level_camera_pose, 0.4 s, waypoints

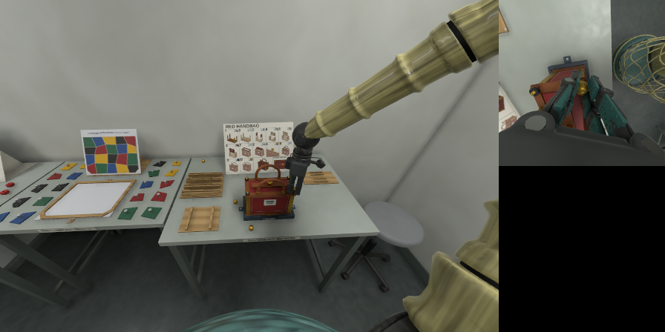R 182 470 487, 0 100 1, -39 1 -92, 17. Base. Camera 648, 0 60 80, 100 0 0
R545617372500600501461501408017 B500500500

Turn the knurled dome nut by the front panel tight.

R545617371500600501497501400032
